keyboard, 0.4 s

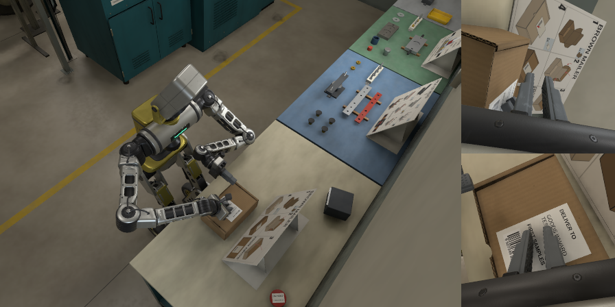R 71 1354 651, 51 77 39, 61 0 -79, 16. L 90 1313 763, 77 20 -61, 21 -98 -6, 13. Base. Camera 1444, 5 82 57, 100 -6 0

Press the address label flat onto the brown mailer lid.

R> a10 r14 w10 L> d66 r14 w36 q13
